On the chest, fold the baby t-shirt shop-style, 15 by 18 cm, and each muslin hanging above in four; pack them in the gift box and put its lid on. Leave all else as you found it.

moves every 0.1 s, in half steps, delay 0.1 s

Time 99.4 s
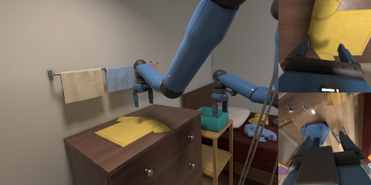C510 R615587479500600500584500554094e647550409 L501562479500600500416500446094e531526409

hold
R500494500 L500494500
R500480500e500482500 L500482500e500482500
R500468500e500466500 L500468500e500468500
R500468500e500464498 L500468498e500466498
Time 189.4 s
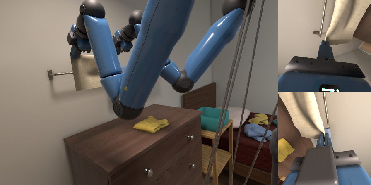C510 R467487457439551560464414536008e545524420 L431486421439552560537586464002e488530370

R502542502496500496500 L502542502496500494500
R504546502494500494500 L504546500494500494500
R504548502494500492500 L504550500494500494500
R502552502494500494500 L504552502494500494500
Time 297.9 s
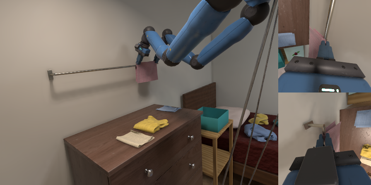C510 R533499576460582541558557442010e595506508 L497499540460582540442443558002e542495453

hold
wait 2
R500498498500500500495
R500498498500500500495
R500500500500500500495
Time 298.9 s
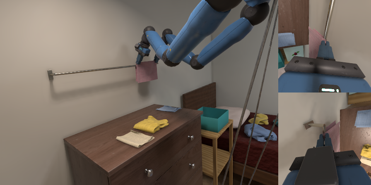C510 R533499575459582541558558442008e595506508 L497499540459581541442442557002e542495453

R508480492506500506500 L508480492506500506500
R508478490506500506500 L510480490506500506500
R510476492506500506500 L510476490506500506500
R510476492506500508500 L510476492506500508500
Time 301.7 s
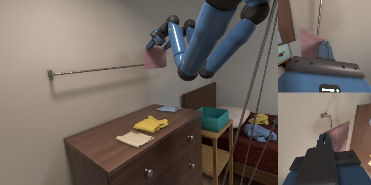C510 R552475557439549562535587465008e605521499 L516475521438548562466412534002e558514443

R513514483 L513516483498498498500
R513518483500500498500 L513518483
R511520483 L511520483498500498500
R509522486498500498500 L511522485
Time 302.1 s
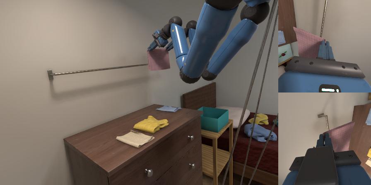C510 R555479553439550562535587465008e607524496 L519479517438550561465413535002e560517440

R509524486 L509524488
R507526488498500498500 L507526488498500498500
R506526490 L506526490
R504528492498500498500 L504528492498500498500
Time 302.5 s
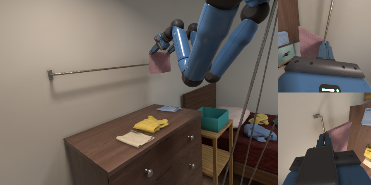C510 R557484550440551561536586464008e610528492 L521485514439551560464414536002e561521436

R504532494496500496500 L504532494496500496500
R504538494496500496500 L504536494496500496500
R504542494496500496500 L502542494496500496500
R504544494496500494500 L502546494496500494500
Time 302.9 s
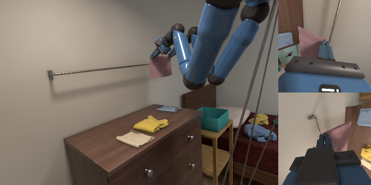C510 R557492549441554560538584461008e614532488 L522492513440554559462416538002e562525432

R502546494494500494500 L502548494494500494500
R502548494494500494500 L502548494494500494500
R502550494494500494500 L502546496496500494500
R502546496496500496500 L502546496496500494500
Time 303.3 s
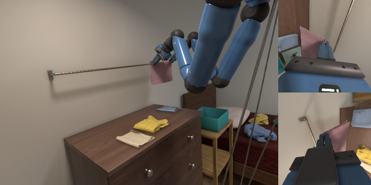C510 R558503548444560557542580458008e618535483 L522503512443559557458419542002e562528427

R502540498496500496500 L502542496494500494500
R502536496496500494500 L502536496
R502530496496500496500 L502528498496500496500
R502520498 L502520498
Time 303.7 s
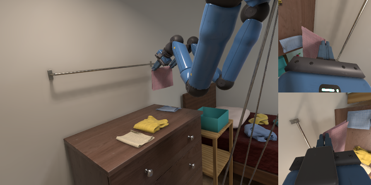C510 R558512547446563555545577455008e621538478 L523512511445563555455422544002e562531423

R500512500498500498500 L500514498
R500506500
hold
hold
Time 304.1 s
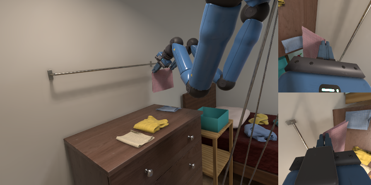C510 R558514547446565554546576454008e623538477 L523515511445564554454423545002e562532422

hold
hold
R500508498e502508500 L500506500e500508502
R500522498e502524500 L500522500e500522502
R500536500e502536500 L500538500e500536500
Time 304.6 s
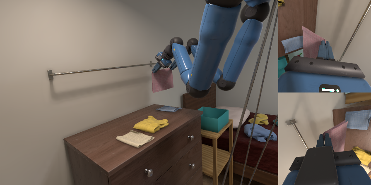C510 R558515547446565554546576454008e623539477 L523515511445564554454423545002e562532422

R500542500e502542498 L500542500e500542498
R500540500e500542500 L500538500e500540502
R500526500e498532504 L500526500e498530504
R500510500 L500510500
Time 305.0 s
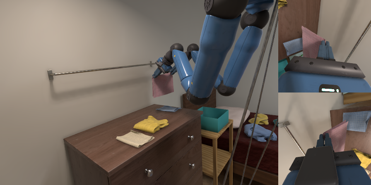C510 R558524547446565554546576454008e623548476 L523524511445564554454423545002e562541421

hold
L502500498
hold
hold
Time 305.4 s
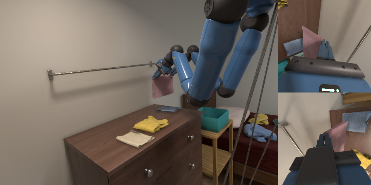C510 R558525547446565554546576454008e623549477 L523526511445564554454423545002e562543422

hold
hold
hold
hold
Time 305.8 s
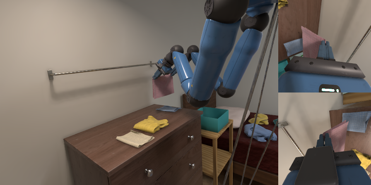C510 R558525547446565554546576454008e623549477 L523526511445564554454423545002e562543422

hold
hold
hold
hold
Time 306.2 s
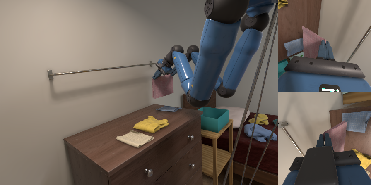C510 R558525547446565554546576454008e623549477 L523526511445564554454423545002e562543422

hold
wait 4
R502504500 L500504498
R502516500e502518500 L500518498e500518500
R500532500e500534502 L500532500e498534502
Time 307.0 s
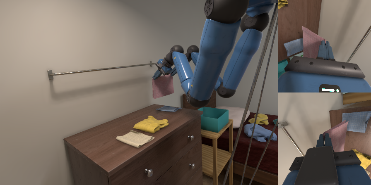C510 R558526547446565554546576454008e623549476 L523526511445564554454423545002e562543421

R500538500e498542502 L500538500e498540504
R498532500e498536502 L500532502e498534504
R500518500e500522502 L500518500e498520502
hold
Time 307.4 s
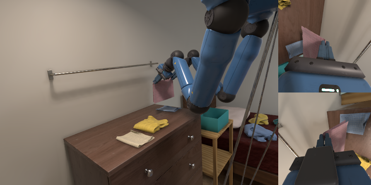C510 R558533547446565554546576454008e623557477 L523534511445564554454423545002e562551422

hold
hold
hold
hold
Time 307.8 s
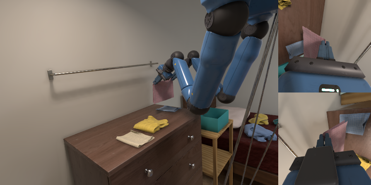C510 R558534547446565554546576454008e623558477 L523534511445564554454423545002e562551422

R498510498 L498510500498500498500
R498518496498500498500 L498518496496500496500
R498524494496498496500 L500524492496500496500
R500530492496498496500 L502530492496500496500
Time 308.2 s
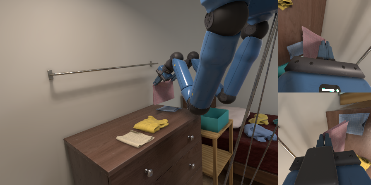C510 R558536546447565554546576454008e623559476 L522536511446566553453425546002e562552421

R500534490496500496500 L502534492496500496500
R502534490496500496500 L502534492496500494500
R504532492496500496500 L504532492496500494500
R504530492496500496500 L504530492496500496500
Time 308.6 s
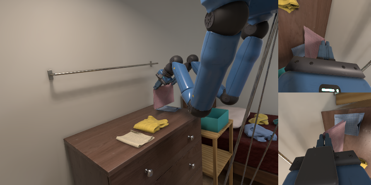C510 R558543545449569551549572452008e626560473 L523543509449569551451428549002e562553418

R506528492 L506526492496500498500
R508524490498500498500 L510522490498500498500
R511520487498500498500 L511522487498500496500
R513520487498500498500 L513520487
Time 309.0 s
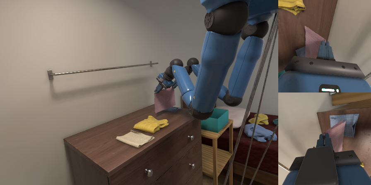C510 R559550543450571549551570450008e628561469 L524550507450572549449430550002e562555415

R513518487498500498500 L513518487498500498500
R513518485498500498500 L513518485498500498500
R513516485498500496500 L513516485498500498500
R515514485 L515512485498500498500
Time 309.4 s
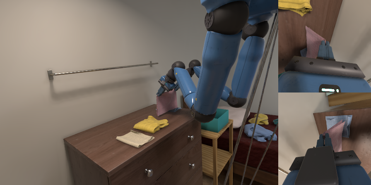C510 R562554540451573548552569449008e632562466 L527554504452573548448432551002e563557411

R517512483498500498500 L517512483496500498500
R517510481498500498500 L517512481498500498500
R517512481498500498500 L517512481498500498500
R517512483498500498500 L517512481498500498500
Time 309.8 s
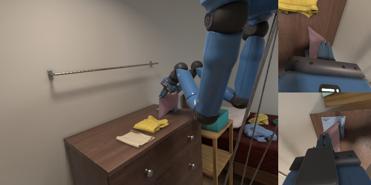C510 R566557536453574547553567448008e635563462 L530557501453575547447434553002e565558408

R519514483498500498500 L517514481498500498500
R519518481 L519516483
R517520481 L519520483498500498500
R517520481 L517520481
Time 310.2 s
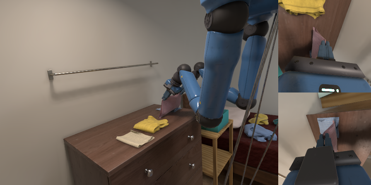C510 R570560532454576546554565447008e639564457 L535560497454576546446435554002e566560403

R519520481498500498500 L517522479
R519524481 L519524481
R519524481 L519524481
R519524481 L519524481500500498500
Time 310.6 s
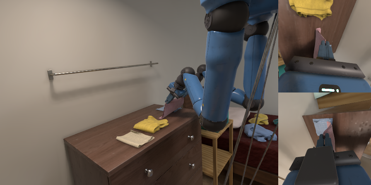C510 R574565528454577545554564446008e645564451 L539565493454577545446436554002e567561398

R519524481 L519524481
R517524481 L519524481
R517524481 L519524481
R519524481 L517524481
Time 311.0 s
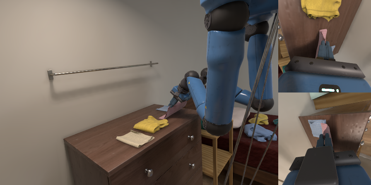C510 R578571524454577545554564446008e651563444 L543571488455577545445436554002e568563391

R519526481 L517526481
R519528481 L519528481
R519528481 L519528481
R519526481 L519526479
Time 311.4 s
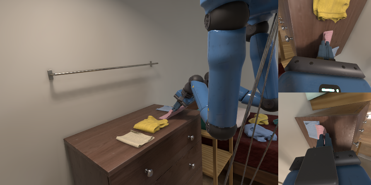C510 R582577520454577545554564446008e657561437 L547577484455577545445436554002e568563385

R519526481 L519526481
R517524481 L517524483
R515520483 L517520483
R513518485 L515518483
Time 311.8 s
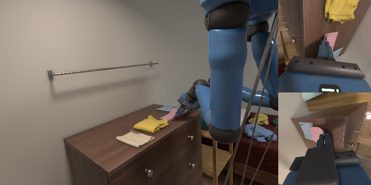C510 R586583516454577545554564446008e662559430 L551582480455577545445436554002e568564379

R513516485 L513516485
R513512485 L513514487
R515512485 L513512487
R515512487 L513510487
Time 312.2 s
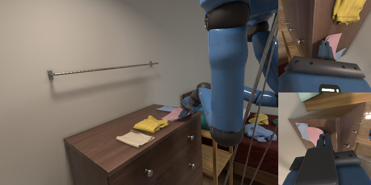C510 R589586513454577545554564446008e666557425 L554586477455577545445436554002e568564375

R513512487 L513510487
R511510487 L511510487
R510508490 L510508490
R508506492 L508506492
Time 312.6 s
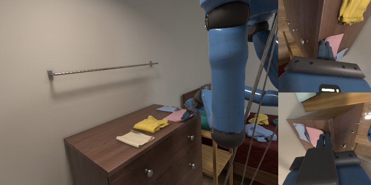C510 R593589510454577545554564446008e668555421 L557588474455577545445436554002e567564372

R506506494 L506506494
R504502496 L504504496
R502500498
hold
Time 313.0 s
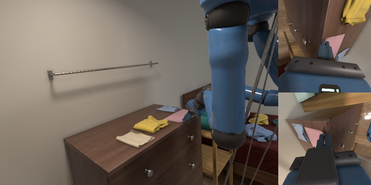C510 R594590509454577545554564446008e670553419 L559590473455577545445436554002e566564371

hold
L500498500500500500510
L500498500500500500514
L500496500
L500494500498500498509
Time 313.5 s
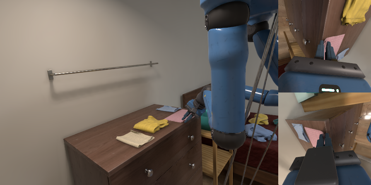C510 R594590508454577545554564446008e670553419 L559589473455577545445436554016e566564371

L500494500
L500494500498500498500
L502492498496500498500
L504488498496502498500
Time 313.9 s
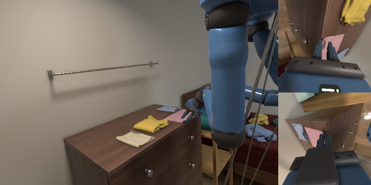C510 R594590508454577545554564446008e670553419 L559588473456578544444438555020e567564372

L508484496494504496500
L508482494490504494500
L508482496490504494500
L506484498490506494504
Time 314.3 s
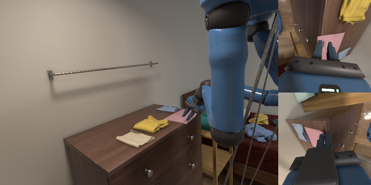C510 R594590508454577545554564446008e670553419 L560585472460582540444443560020e567564374

L502488502490508496500
L500488508490510498508
R500500500 L503488514488512501500
L501488518486516501504
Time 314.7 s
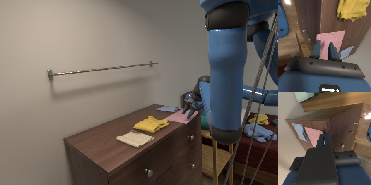C510 R594590508454577545554564446008e670553419 L561582473464586536447449568028e568564379

L501490522486520501500
L501490526484522503504
L501488528484526505500
L502488532484528505506
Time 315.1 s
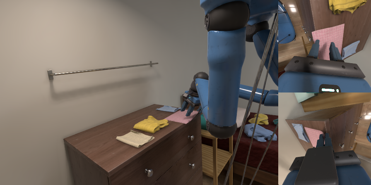C510 R594590508454577545554564446008e670553419 L561579478468589531460457581036e569563388

L502490534484528503500
L502492534484528503500
L502494536486530503500
L504494536486530501500
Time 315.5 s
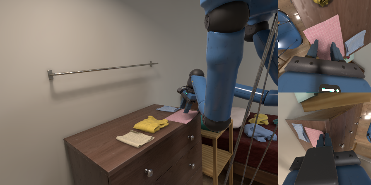C510 R594590509454577545554564446008e670553419 L561577486472592527480467592042e570561398

L504494536486528501500
L504496536486528501500
L506500536488526501500
L508502536488526499500
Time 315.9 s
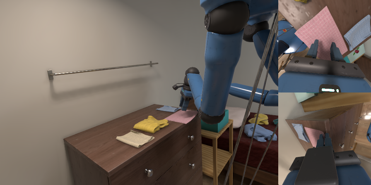C510 R594590508454577545554564446008e670553419 L562577494478595522502478597042e570558409

L510502540486528499500
L512502543486530499500
L514504547486530497500
L514504549486530497500
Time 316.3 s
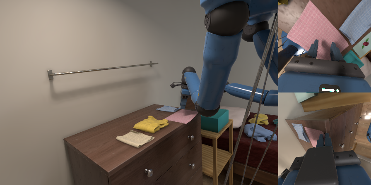C510 R594590508454577545554564446008e670553419 L564578503483597516523488597042e570553419

L514504549488530497500
L516506547488530497500
L516508545488530497500
L514508545490528496500
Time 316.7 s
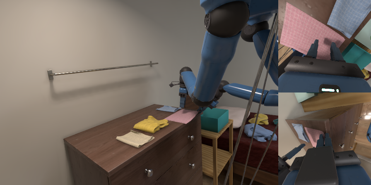C510 R594590509454577545554564446008e670553419 L568579514488599508545498589042e570545431

L514506541492524494500
L512506535492520494500
L510508532494518496500
L509508526494514496500
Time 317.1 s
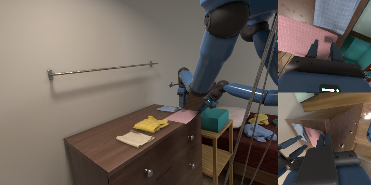C510 R594590509454577545554564446008e670553419 L570581523493600503560502580042e571536441

L507508520494510496500
L505508518496510498500
L505510516498508498500
L505510514498506498500
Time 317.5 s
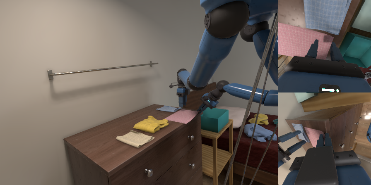C510 R594590509454577545554564446008e670553419 L572583527495600499567504574042e571529448

L503512512496506498500
L502510510496506498500
L502508506
L502504504
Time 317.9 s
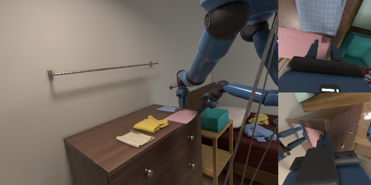C510 R594590509454577545554564446008e670553419 L572586530496600496570505571042e571523452

hold
L500500500500502500500
L500500500
hold
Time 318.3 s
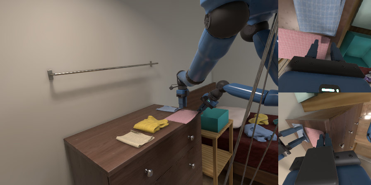C510 R594590508454577545554564446008e670553419 L572586530496600496570505571042e571521453

hold
L500504498
L502508498
L502510498
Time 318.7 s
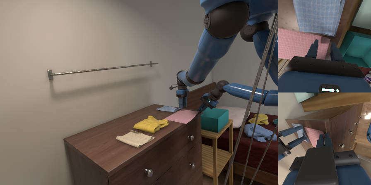C510 R594590509454577545554564446008e670553419 L572587530496600496570505571042e571521453

L502512498
L500514498
L500512498
L500508500
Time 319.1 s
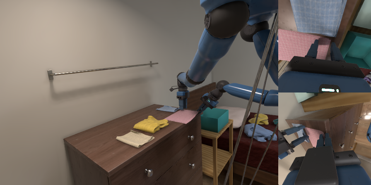C510 R594590509454577545554564446008e670553419 L573590530496600496571505571042e571522453

L500508500
L500508500
L500508500
L500506500
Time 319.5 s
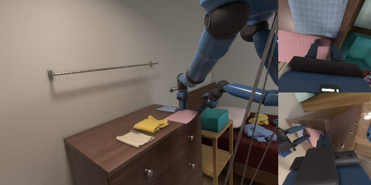C510 R594590509454577545554564446008e670553419 L573592530496600496571505571042e571521453

hold
L500504500
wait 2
L500504498500500500496
L498504496500500500492
